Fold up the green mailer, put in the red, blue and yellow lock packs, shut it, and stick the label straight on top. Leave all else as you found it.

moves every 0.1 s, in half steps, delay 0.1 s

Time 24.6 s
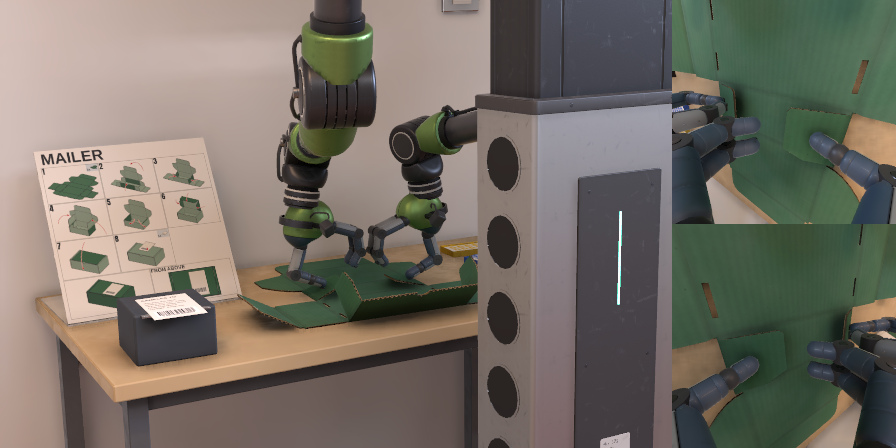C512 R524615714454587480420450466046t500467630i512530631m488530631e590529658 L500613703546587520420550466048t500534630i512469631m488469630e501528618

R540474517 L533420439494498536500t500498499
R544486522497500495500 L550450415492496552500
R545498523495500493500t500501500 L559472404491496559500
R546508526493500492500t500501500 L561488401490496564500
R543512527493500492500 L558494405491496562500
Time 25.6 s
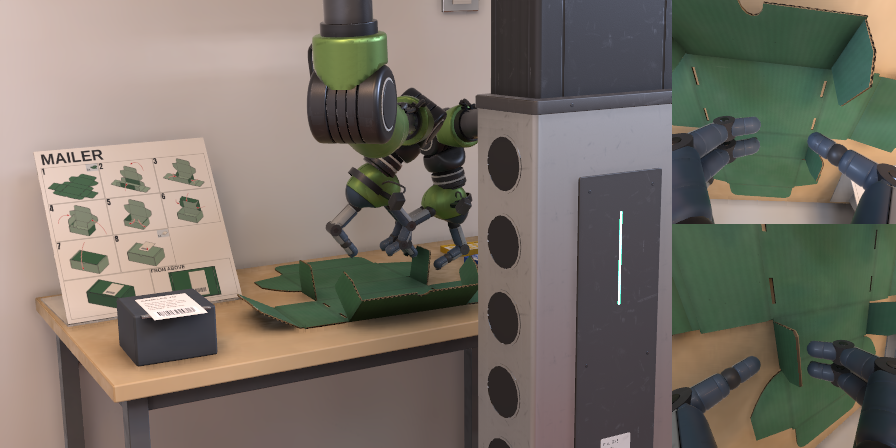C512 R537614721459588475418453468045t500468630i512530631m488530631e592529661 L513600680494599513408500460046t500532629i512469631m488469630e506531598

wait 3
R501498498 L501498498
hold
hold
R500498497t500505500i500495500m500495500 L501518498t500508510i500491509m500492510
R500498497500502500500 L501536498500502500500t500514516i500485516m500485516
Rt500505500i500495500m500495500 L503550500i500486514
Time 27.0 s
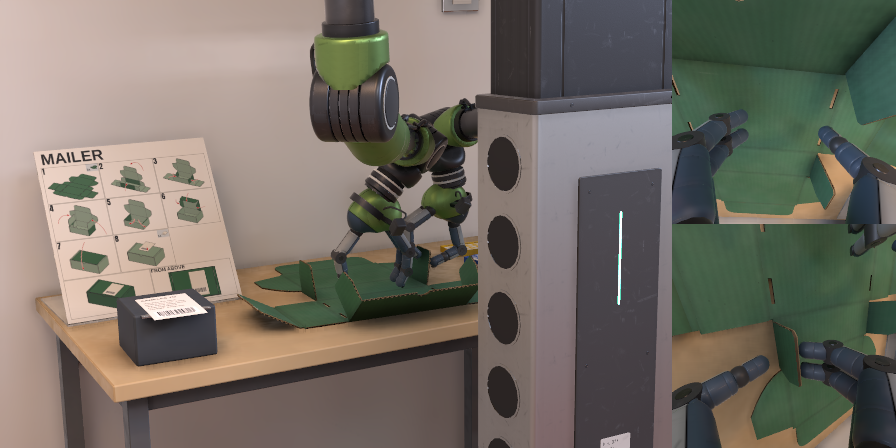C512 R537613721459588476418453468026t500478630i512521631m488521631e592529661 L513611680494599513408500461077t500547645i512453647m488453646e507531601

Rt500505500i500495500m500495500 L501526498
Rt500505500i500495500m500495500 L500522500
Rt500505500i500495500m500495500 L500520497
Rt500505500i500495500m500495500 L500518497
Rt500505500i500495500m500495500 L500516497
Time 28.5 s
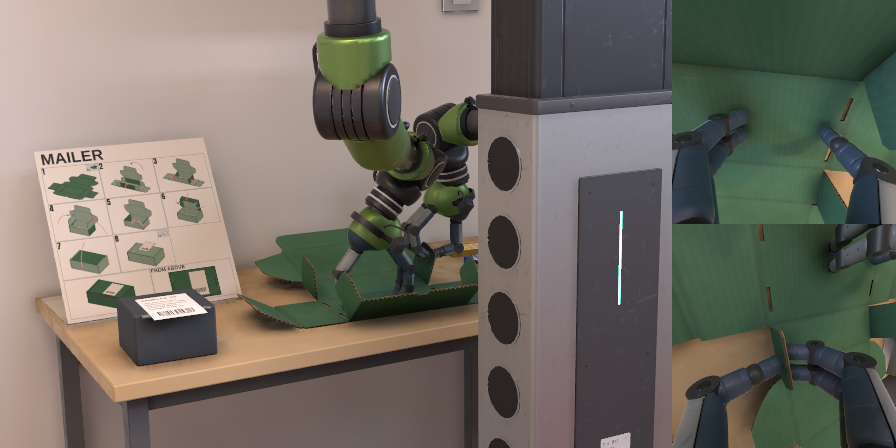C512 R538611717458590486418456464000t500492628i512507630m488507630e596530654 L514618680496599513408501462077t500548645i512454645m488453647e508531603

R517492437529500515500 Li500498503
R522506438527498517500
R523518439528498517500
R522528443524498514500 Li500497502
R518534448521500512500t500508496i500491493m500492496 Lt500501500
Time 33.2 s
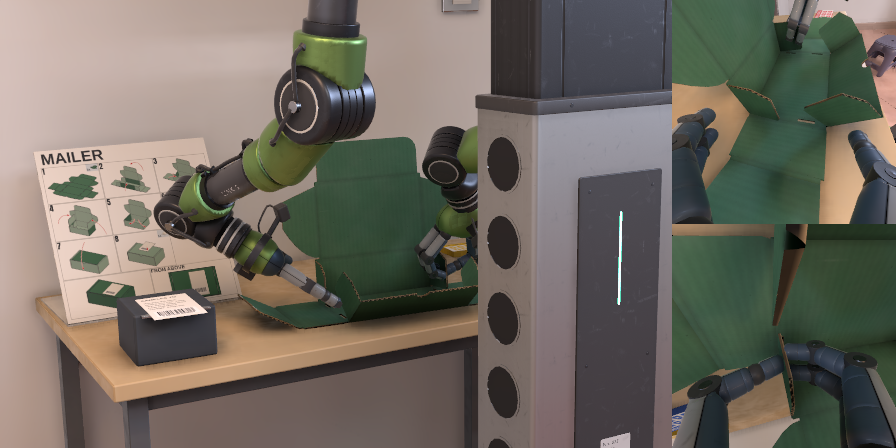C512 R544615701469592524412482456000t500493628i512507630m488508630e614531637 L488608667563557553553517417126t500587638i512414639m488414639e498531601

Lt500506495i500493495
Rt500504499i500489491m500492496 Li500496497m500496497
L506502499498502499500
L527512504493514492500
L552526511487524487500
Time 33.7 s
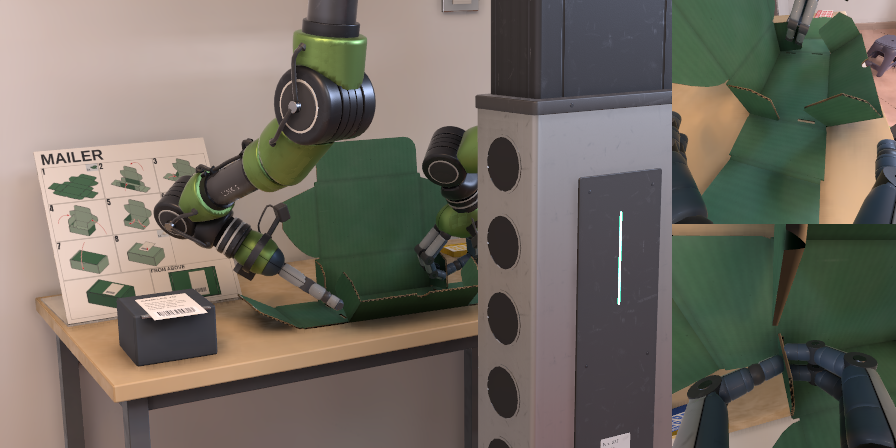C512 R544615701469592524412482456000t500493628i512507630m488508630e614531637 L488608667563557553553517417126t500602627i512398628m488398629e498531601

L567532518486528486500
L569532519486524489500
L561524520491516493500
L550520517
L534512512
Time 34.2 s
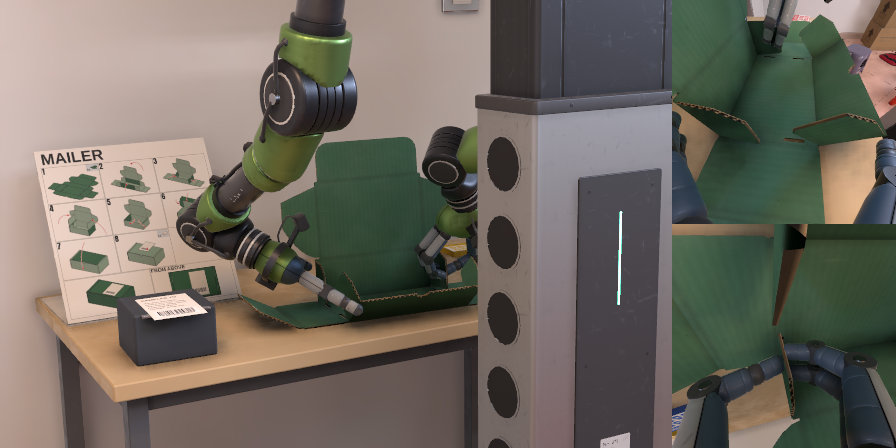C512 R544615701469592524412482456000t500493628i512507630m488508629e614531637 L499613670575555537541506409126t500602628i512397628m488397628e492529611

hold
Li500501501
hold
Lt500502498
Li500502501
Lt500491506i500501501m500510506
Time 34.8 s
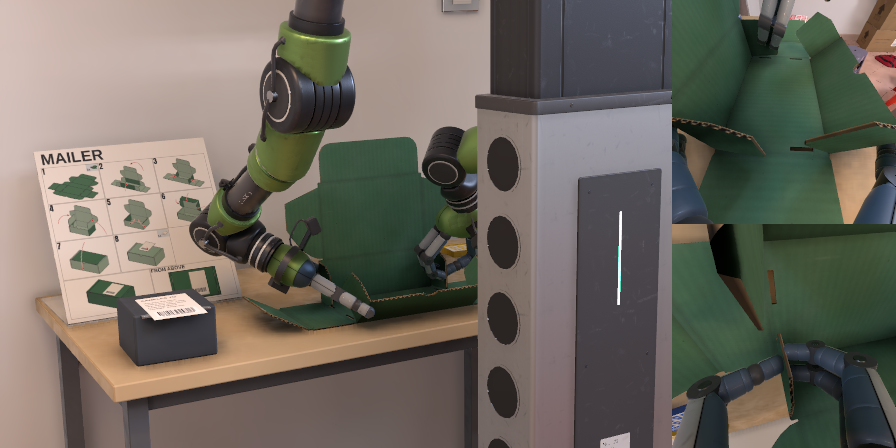C512 R543615701469592524412482456000t500493628i512507630m488507629e614531637 L503615671576554536540505409126t500602627i512396628m488397628e492528613

L500498503t500487509m500514509
L499498504t500492506
L497496507t500503498m500511508
L497496507m500511507
Rt500504500i500489490m500493497 L495496506t500497502i500503502m500503501
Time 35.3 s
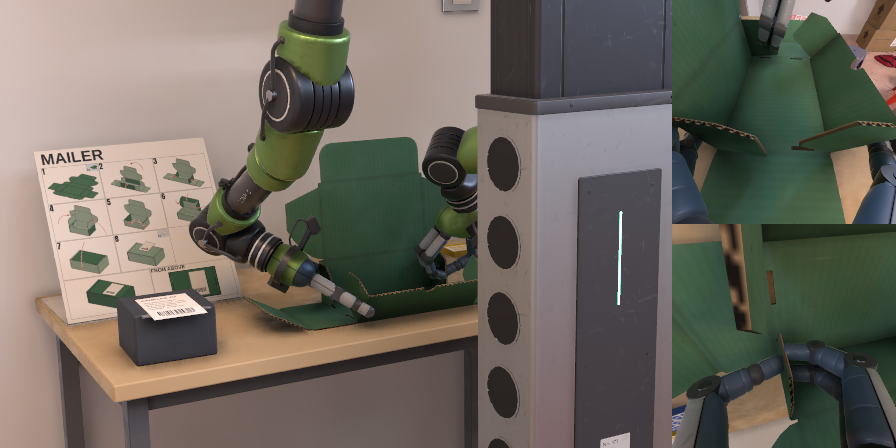C512 R543615701469592524412482456000t500493628i512507630m488507629e614531637 L503615672576554536540505408126t500596632i512397628m488410637e491528614

L495498503t500484510i500509507m500505502
L495498503t500473514i500515510m500509503
L495496506t500473513i500515510m500513505
L497496507t500475510i500517509m500518507
L497496507t500479508i500516507m500520508
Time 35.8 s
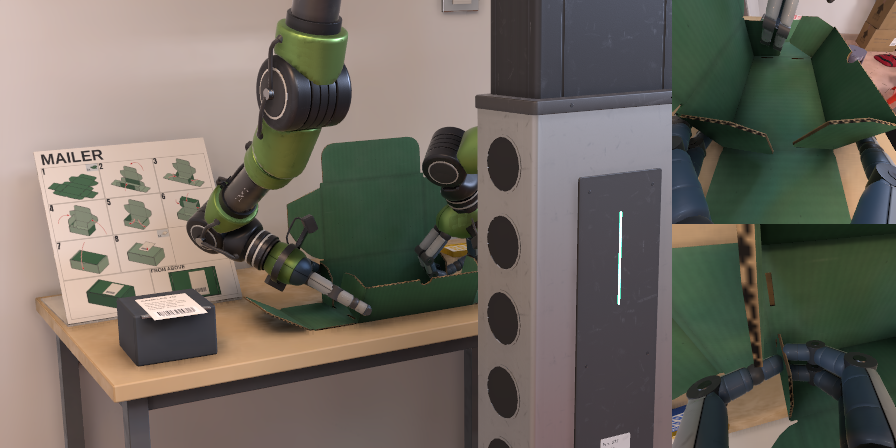C512 R544615701469592524412482456000t500492629i512507630m488507630e614531637 L502614673576554535539505408126t500583639i512409637m488419641e490528615

L497498507t500470510i500526510m500531509
L495498506t500469509i500525510m500533506
Rt500506498m500495497 L496500505t500470507i500523509m500535504
Rt500508496i500490492 L498500503t500475505i500513506m500526503
Lt500480505i500508504m500521503
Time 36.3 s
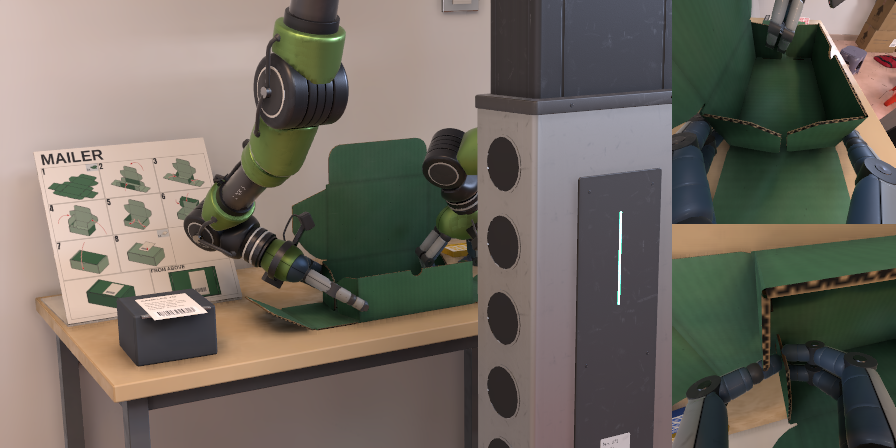C512 R544616701470592524412482456000t500491630i512506629m488506630e613531637 L501614674576554535539505408126t500574645i512426645m488429645e489527616

L499500502t500482504i500506503m500519503
Lt500484504i500506503m500518503
Lt500486504i500505502m500517503
R501498498 Lt500485504m500518503
hold
hold
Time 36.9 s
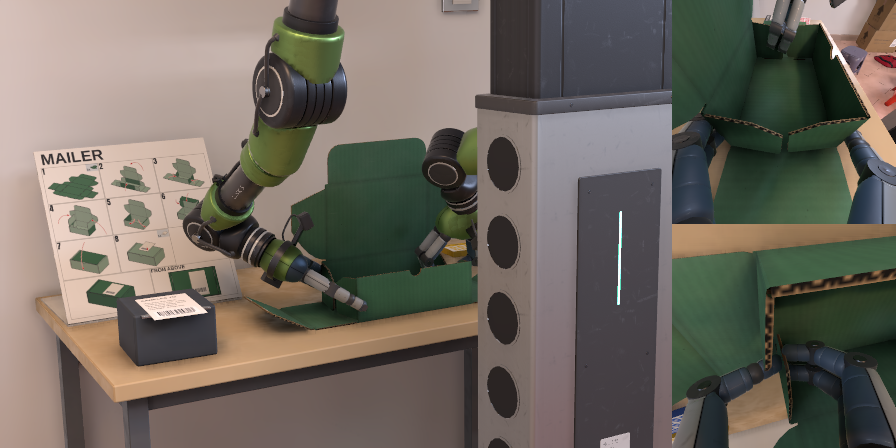C512 R544616701470592524412482456000t500491630i512507629m488506630e613531637 L500614675576554536539505408126t500575643i512425645m488430645e489527617

Rt500504498i500495497m500497499 L501502498
Rt500499500i500499500m500499500 Lt500486505i500503502m500517504
Rt500498500i500501500m500501500 L501504498t500489504i500502501m500515503
Rt500497500i500503500m500503500 Lt500487504m500517503
Rt500497499i500504499m500504499 L501506498i500504502
R501498498499498502500t500492499i500508499m500509499
R503496500486492504500i500509501m500509500 L501506498m500518504
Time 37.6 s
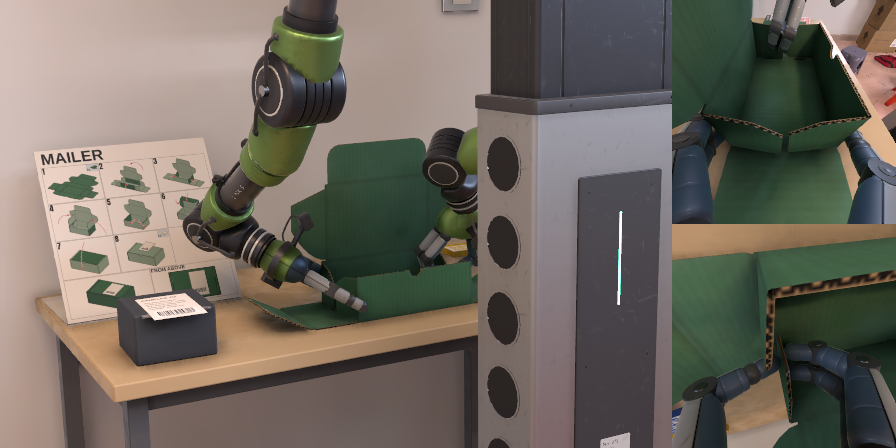C512 R544616701469592523412482456004t500488630i512509630m488509630e613531637 L500614675576554536539505408126t500575643i512424645m488430645e489527617

R507494501473484509500i500507501 L501508498
R511496496471482518500 Lt500488504i500503501m500517503
R514498488476484524500 Lm500516503
R512502482483488528500 Lt500489504m500515503
R506502477486492527500 Lm500514503
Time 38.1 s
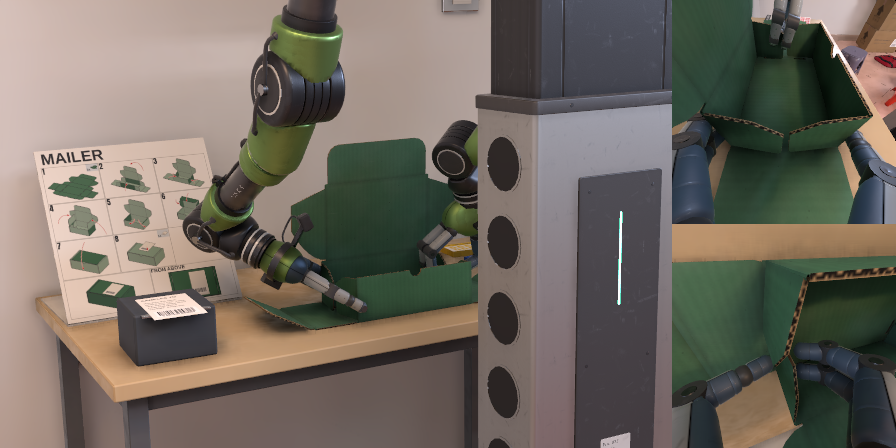C512 R545616700461592507418469452019t500481629i512518630m488517630e614530634 L500614675576554536539505408126t500576643i512424645m488430645e488527618

R497502478
R491500483496498512500 Lm500515503
R502498488 Lt500488504
R517500491
R523500487
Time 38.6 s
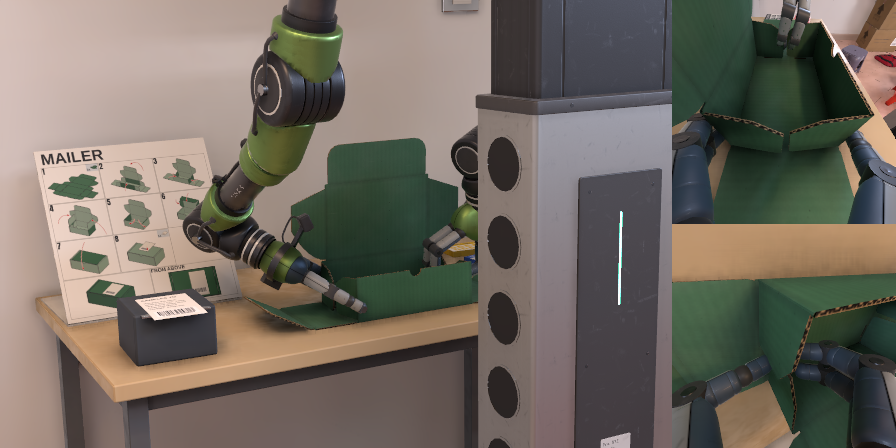C512 R544616697450586500425456451020t500481629i512518630m488518630e616530631 L500614675576554536539505408126t500576643i512424645m488430645e488527618

R517500482
R499498482
R487498482
R484500488
hold
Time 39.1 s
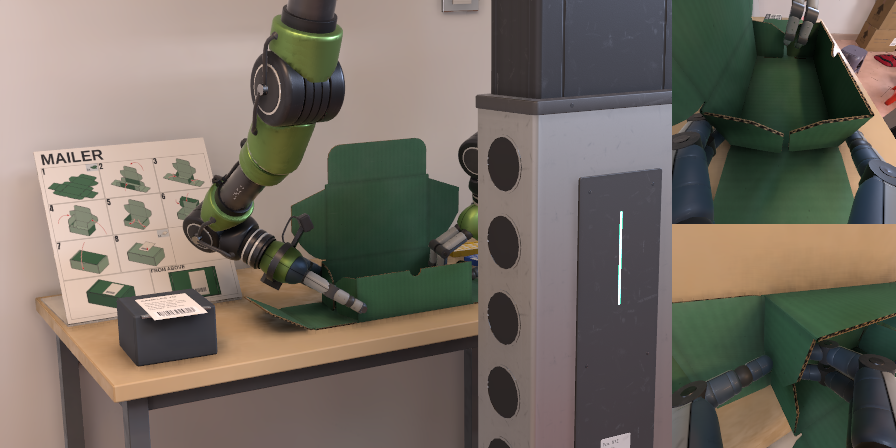C512 R546616694450586500425456451020t500481629i512518630m488518630e619529628 L500614675576554535539505408126t500576643i512424645m488430644e488527618

R495500496
hold
hold
hold
R504496501t500491500i500509500m500509500
R510492503t500480504i500517505m500518504
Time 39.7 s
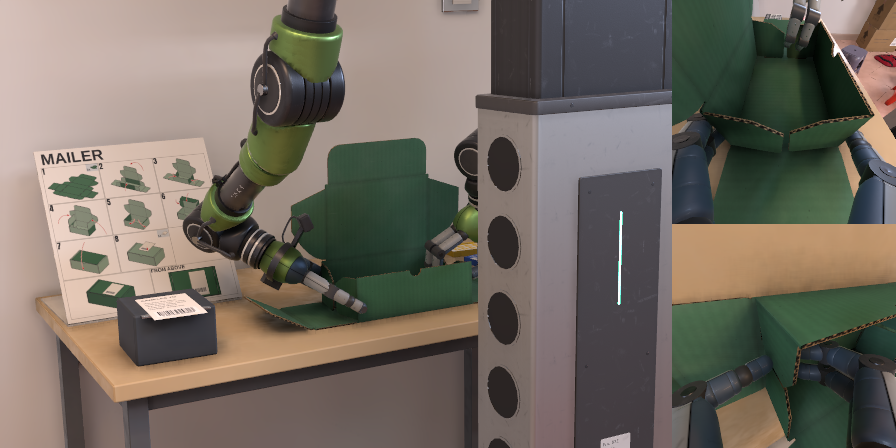C512 R545616693450586500425456451020t500480629i512518630m488518630e619529629 L500614675576554535539505408126t500576643i512424645m488430644e488527618

R513488506t500473515i500524516m500525516
R513484506t500476514i500525515m500526515
R513472506t500475511i500524510m500524510
R515462504t500479504i500516503m500516503
R516454505t500479501i500513501m500512501
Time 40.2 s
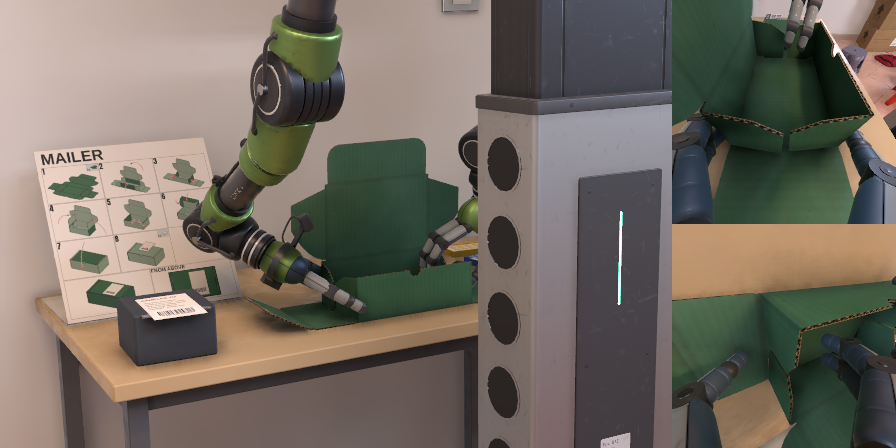C512 R547612694450586500425456451085t500449645i512551646m488552646e619529628 L500614675576554536539505408126t500576643i512424645m488430644e488527618

R515448507
R519446508497500500500t500498500m500504500
R524448512494500498500t500503500
R530454517491500495500
R535462520488500496500
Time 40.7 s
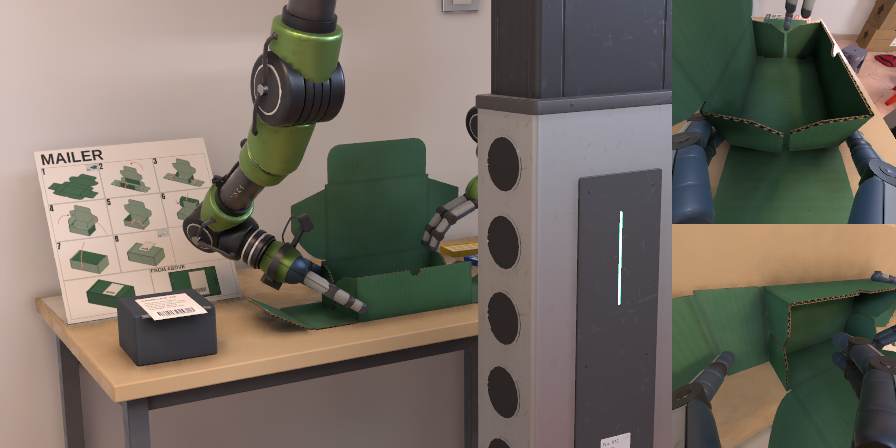C512 R551602696450587499424456452107t500437645i512561647m488561647e620528624 L500614675576554536539505408126t500576643i512424645m488430644e488527618

R540470524484500495500
R543476527482500493500
R544480528481498492500
R546482529482498491500
R548486530483500492500
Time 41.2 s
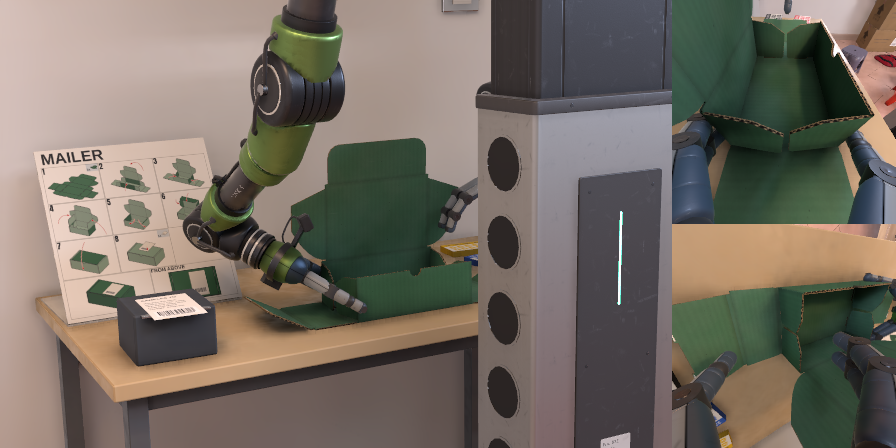C512 R559597701454588489423454457105t500438645i512561647m488561647e615529625 L500614675576554536539505408126t500576643i512424645m488430644e488527618

R549494529485500493500
R547506525487500494500
R544520522
R539532518
R534538515
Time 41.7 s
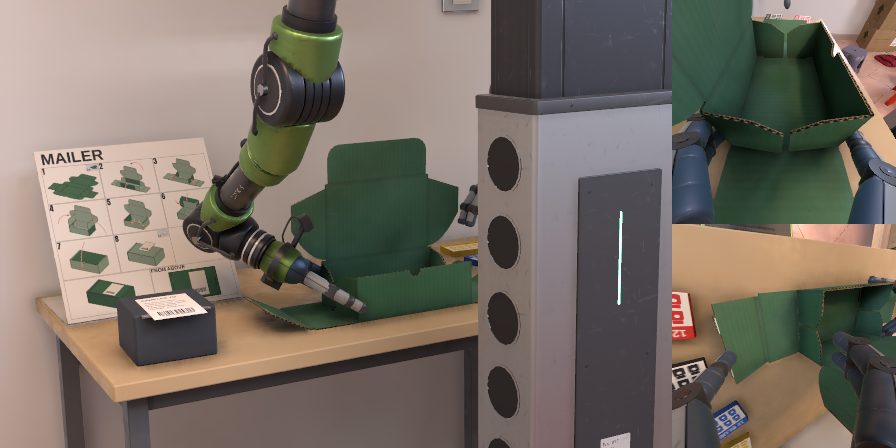C512 R568597706457588480421453461105t500438645i512561647m488561647e609530630 L500614675576554536539505408126t500576643i512424645m488430644e488527618

R525528510
R513516506
hold
hold
hold
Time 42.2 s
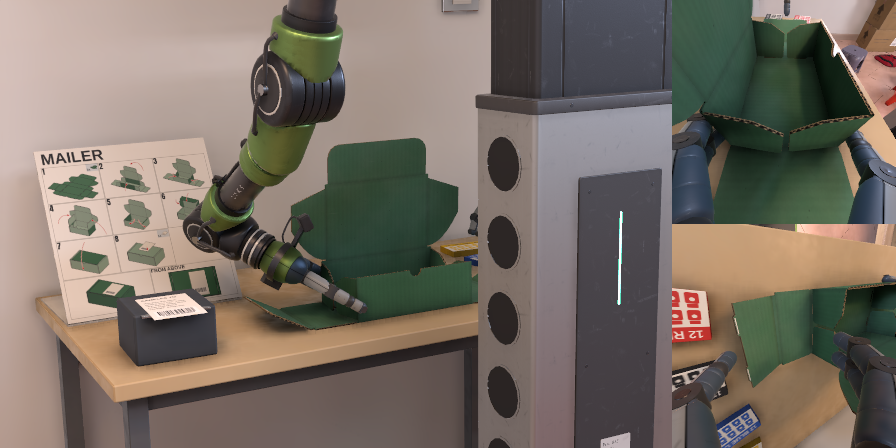C512 R572602708457588480421453461105t500438645i512561647m488561647e608531631 L500614675576554536539505408126t500576643i512424645m488430644e488527618

R499522502496500505500
R494542501494498511500
R478546493491498518500
R463530483490500522500
R458488479492500519500
R461452482493500515500
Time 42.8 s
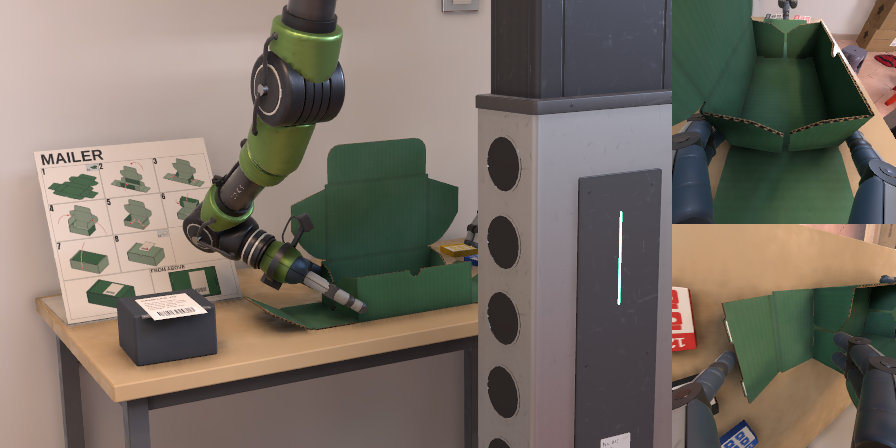C512 R569608708451584476425445463105t500438645i512561647m488561647e607531634 L500614675576554536539505408126t500576643i512424645m488430644e488527618

R462428480494500511500
R459422478495500509500
R452424474495500509500
R446428472495500509500
R438436469494500511500t500501501
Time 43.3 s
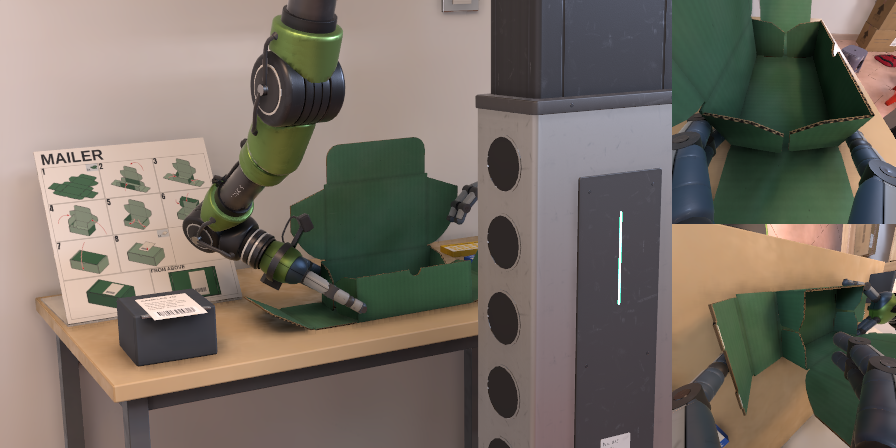C512 R561596703444579473430438465106t500437645i512561647m488561647e608531632 L500614675576554536539505408126t500576643i512424645m488430644e488527618

R432444466494500511500
R428456463494500511500t500502501
R422466460494500513500t500503501
R417480457494498513500t500506502
R409494453492498517500t500515504
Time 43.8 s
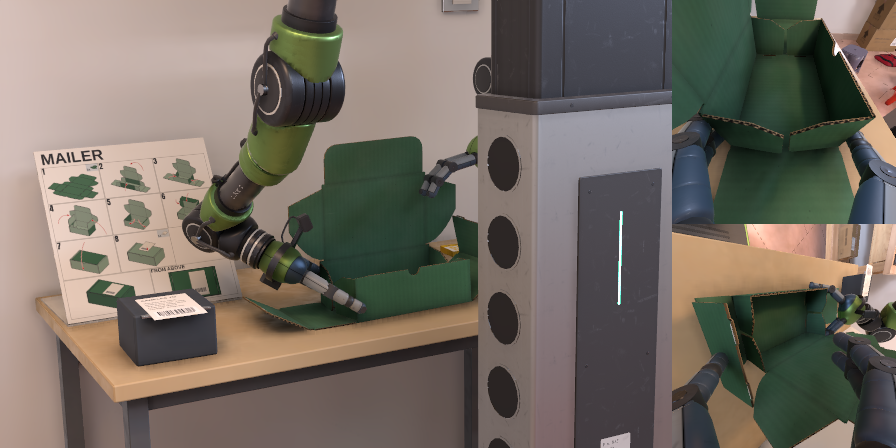C512 R548585697440575471433434467117t500426642i512561647m488561647e610530631 L500614675576555535539505408126t500577643i512424645m488430644e488527618

R405510450491498518500t500524507 Li500508503m500512503
R412518453489500520500t500535511 Lt500483506i500511505m500513503
R456500472488500521500t500544513 Lt500479508i500514506m500514503
R512480502488500521500t500547511 Lt500472509i500518507m500519503
R579466535492500517500t500524502 Lt500464510i500525509m500527504
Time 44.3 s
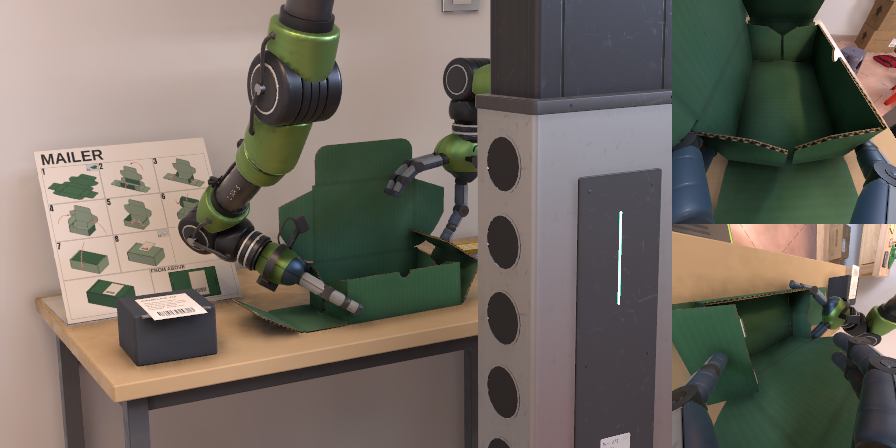C512 R533585690437571469436430468105t500438646i512561647m488561647e611531634 L500615674577554535539505408126t500581640i512420643m488432645e488526618

R608472551493500515500t500511500 Lt500469509i500521508m500522504
R616498554494500513500t500501500 Lt500472509i500518507m500520504
R613526554494500513500t500494500 Lt500475508i500515506m500518503
R602560548494500511500t500489500 Lt500476508i500514506m500517503
R584580539495500509500t500487499 Lt500477508
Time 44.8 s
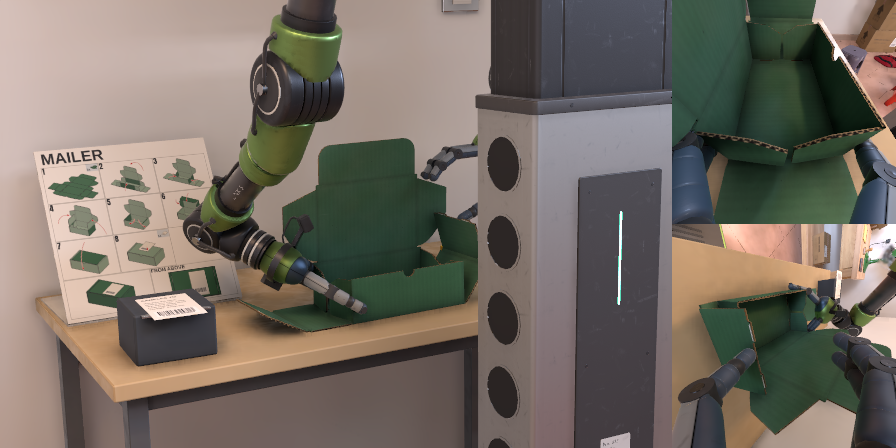C512 R551581699430562466444422472085t500458648i512561647m488561647e608531631 L500615675576554535539504408126t500581640i512422644m488432645e488527618

R558568523t500486498 Lt500478508i500513506m500516503
Rt500488498
R515516504 Lt500475508i500516506m500519503
Rt500495499 Lt500466509i500525508m500526503
Lt500460509i500529509m500531503
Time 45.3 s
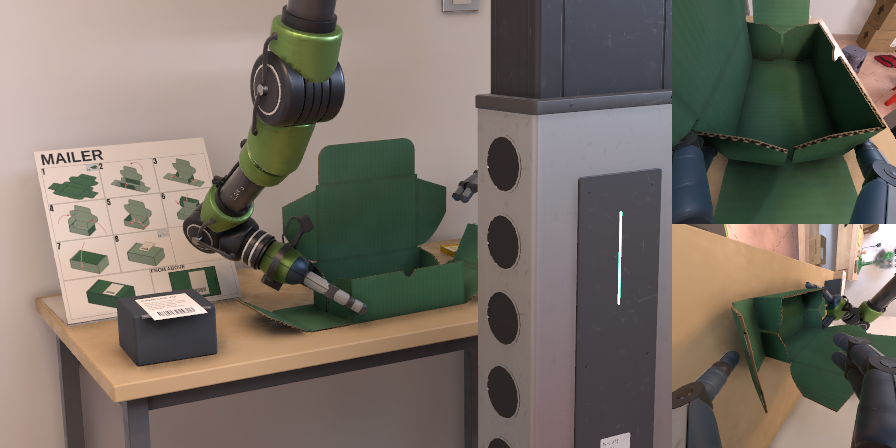C512 R562592704427558464448419474103t500440646i512561647m488561647e605531635 L500615675576554535540505408126t500581640i512420644m488432645e488527618

Lm500531503
Lt500465509i500520507m500526504
R498502499 Lt500471509i500516507m500522504
R487522500499496502500 Lt500473509i500514506m500520504
R474544500499494502500 Lt500475508i500514506m500519503
R460552496498492506500 Lt500477508i500515506m500518503
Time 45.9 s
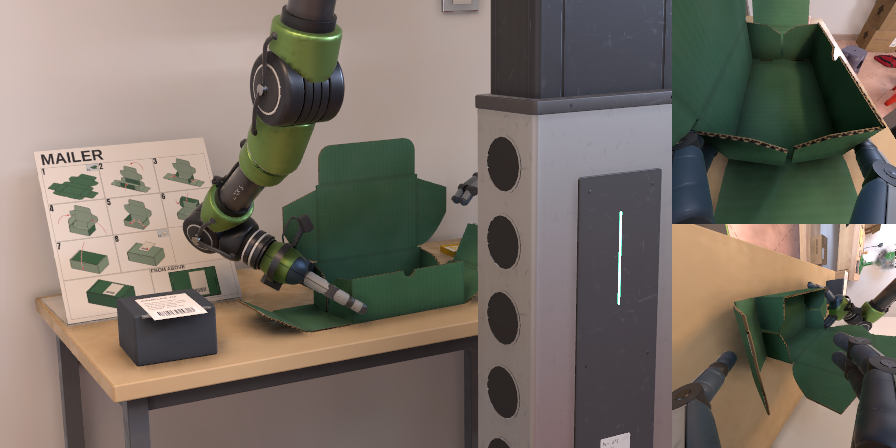C512 R561594704427558463448419474105t500438645i512561647m488561647e605531635 L500615675576554535539505408126t500581641i512421644m488432645e488527618

R452542490495494509500
R454512484494496513500 Lt500478508i500514506m500517503
R463484483493498515500 Lt500470509i500520508m500524504
R467466481489500520500 Lt500461509i500527508m500531503
R467462481488500521500 Lt500460509m500532503
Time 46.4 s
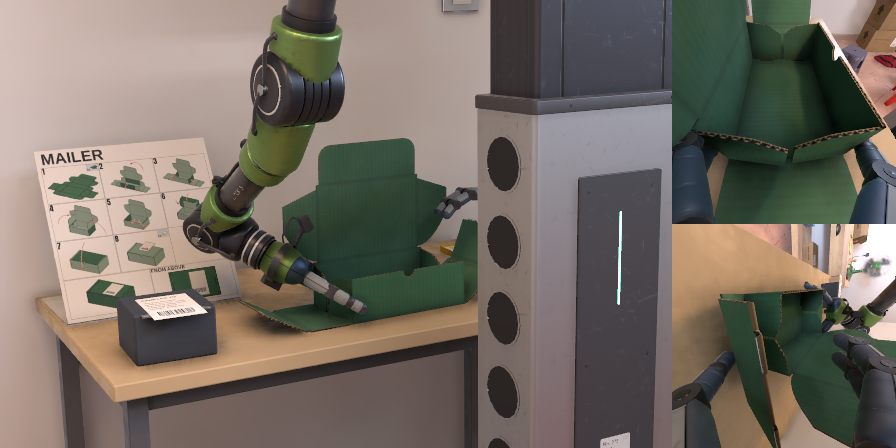C512 R552598702425552459455414475106t500437645i512561647m488561647e605531639 L500615675576554535540505408126t500581640i512421644m488432645e488527618

R476472486491500518500 Li500527508
Rt500501501 Lt500463509i500521507m500528503
Lt500470509i500515506m500523504
Rt500502501 Lt500476508i500510505m500519503
Lt500480507i500508504m500516503
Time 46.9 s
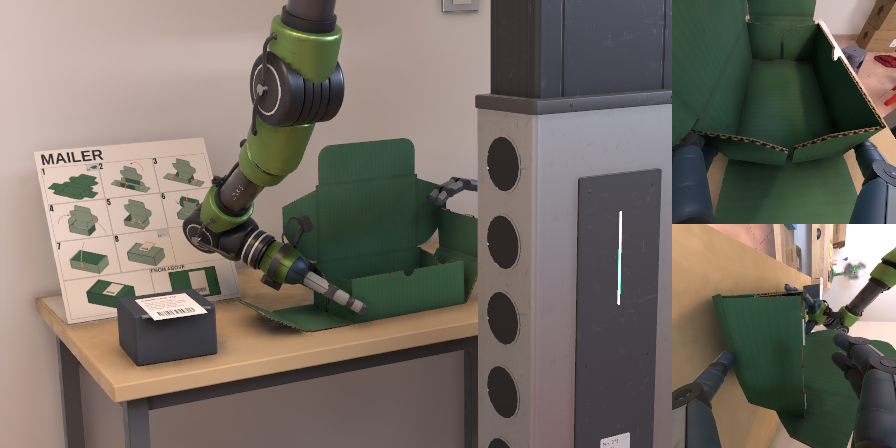C512 R549594700421543456463410479107t500437645i512561647m488561647e605531639 L500615675576554535539504408126t500581641i512423644m488432645e488527618

R500500497 Lt500478507i500512505m500518503
Lt500475508i500517506m500521503
Rt500502500 Lt500466509i500524508m500529503
R500500497 Lt500461509i500527508m500532503
Rt500502500 Lt500463509i500523507m500529503
R500500497 Lt500468509i500518507m500526504
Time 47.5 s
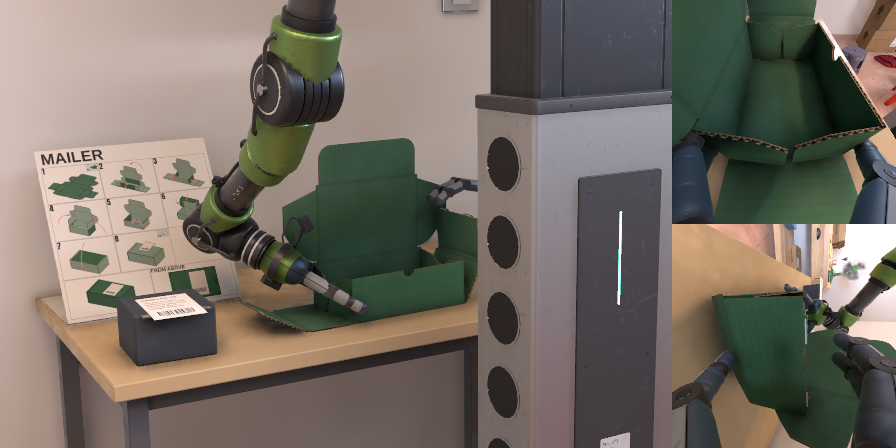C512 R548594700421543456463410479106t500438645i512561647m488561647e605531639 L500615675576554535539504408126t500581641i512424645m488432645e488527618

Lt500474508i500512505m500521503
R500500497 Lt500479507i500508504m500517503
Lt500480507
Li500511505
R495498496498500503500
R487496490495500509500
R478496485492500514500
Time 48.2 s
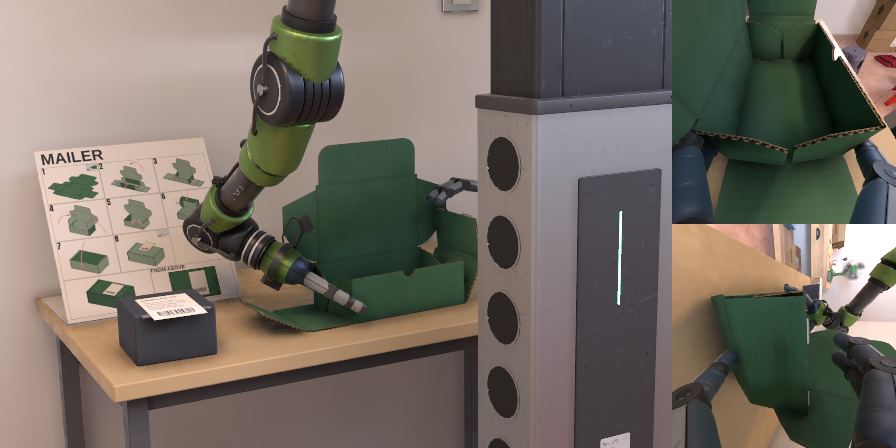C512 R548594699420542456463409480105t500439645i512561647m488561647e605531639 L500615675576554535540505408126t500581640i512421644m488432645e488527618

R474496484491500518500
R476498486492500517500t500500501
hold
R491498493497500507500
R497500495
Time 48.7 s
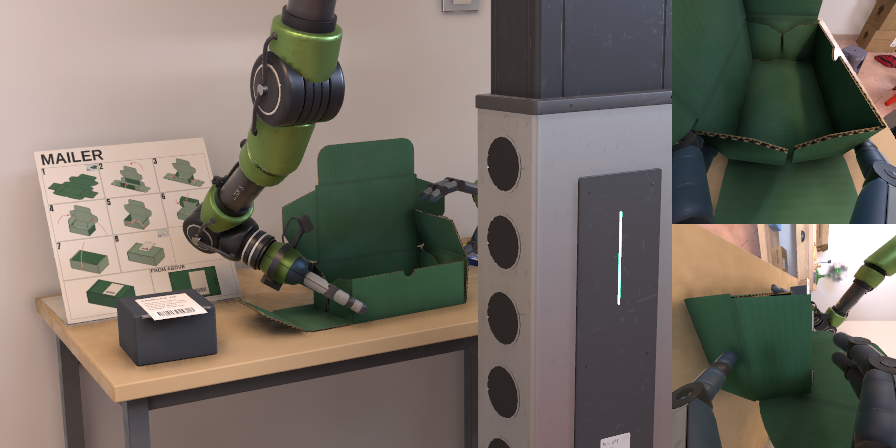C512 R544593697417532454472405484105t500438646i512561647m488561647e605531640 L500615675576554536540505408126t500581640i512421644m488432645e488527618

Rt500501500
hold
R498502496t500503500i500496500m500496500
R502506497498500503500t500505500i500495500m500495500 Lt500481507
R506512499496500505500
R507514501t500505500i500495500m500495500
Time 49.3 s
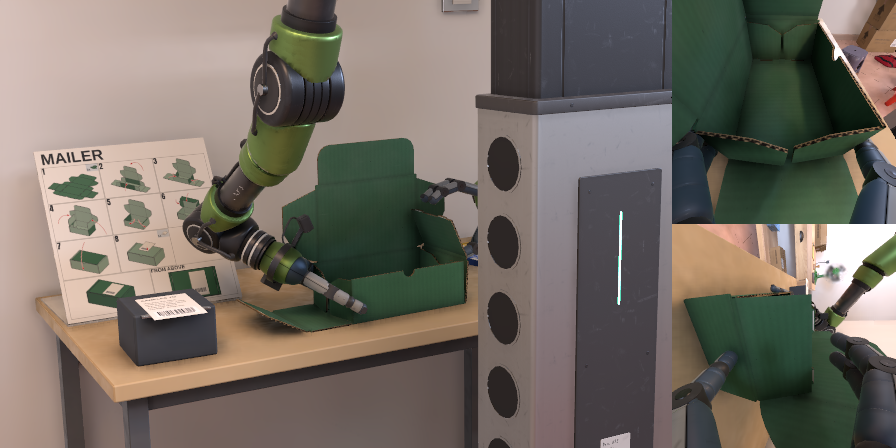C512 R544594697417531454473405485100t500440645i512557647m488557647e605531640 L500615675576554536540505408126t500581640i512421644m488432645e488527618

R506512499t500505500i500495500m500495500 Lt500478508i500515506m500521504
R504510498t500505500i500495500m500495500 Lt500469509i500522508m500528504
R503508500t500505500i500495500m500495500 Lt500462509i500527508m500533503
R503508500500500503500t500506500i500495500m500495500 Lt500461509
R503508500t500506500i500495500m500495500 Li500524508m500533503
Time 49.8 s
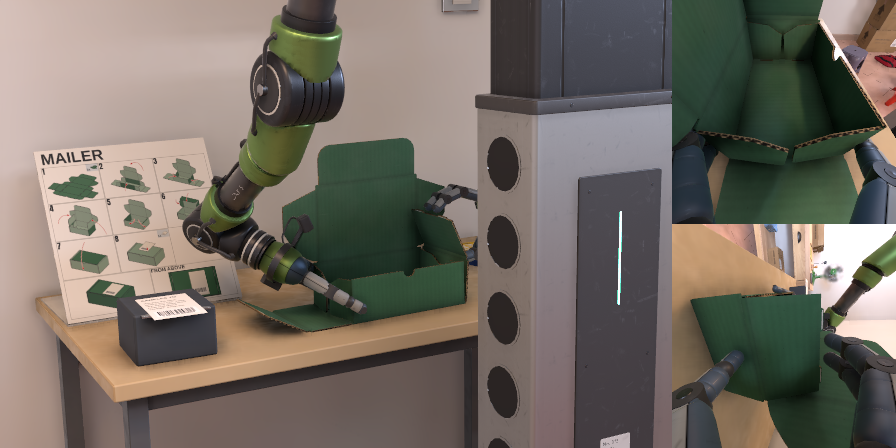C512 R545596698416529454474404486087t500447645i512551647m488551647e604531642 L500615675576554536540505408126t500581640i512424645m488433645e488527618

R501512493507500495500t500506500i500495500m500495500 Lt500467509i500517506m500527503
R497516485515500484500t500506500i500495499m500495499 Lt500475508i500511504m500522503
R490520477527500470500t500506498i500495498m500495498 Lt500479507i500508504m500518503
R484518472535502456500t500506496m500495496 Lt500483507i500506504m500515503
R484520469540502447500t500506494i500498501m500498501 Lt500484506i500505503m500513503
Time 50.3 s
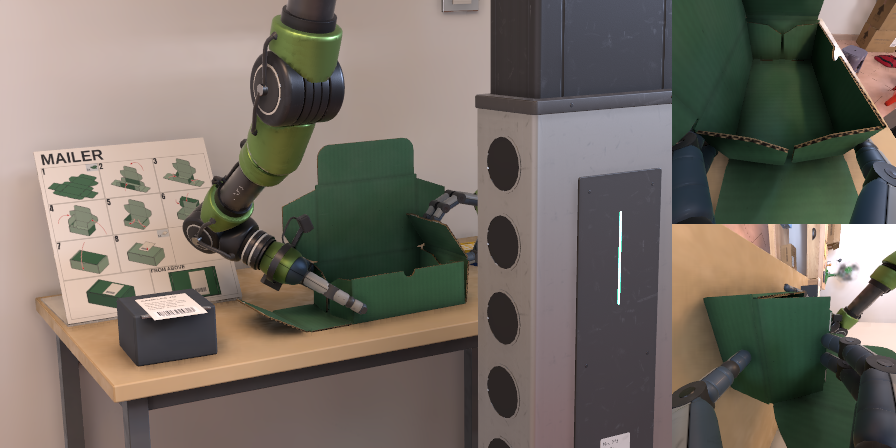C512 R545599697420541457465409477075t500456644i512548645m488548645e605531639 L500615675576554535539505408126t500581640i512422644m488432645e488527618

R482522468543504442500t500503497i500494500m500495500 Lt500480507i500512505m500518503
R485526470546504442500t500504502i500489500m500491501 Lt500470509i500521507m500524503
R487530474546504442500 Lt500460510i500526508m500531503
R493538477545504444500m500494500 Lm500531503
R496544479541504448500t500504501i500493500 Li500520507
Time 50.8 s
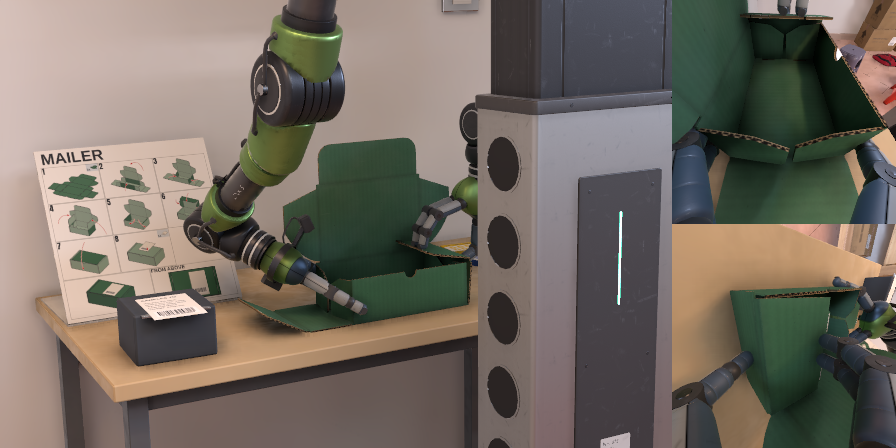C512 R542604693443579478432440457067t500459642i512545646m488542645e613530631 L501615674576554534538505408126t500582640i512426646m488434646e488527618

R501548483537504460500 Li500519506
R506546487530502472500i500496500m500498500
R509540492522502485500
R508534496517500491500
R509526502512500494500i500497500
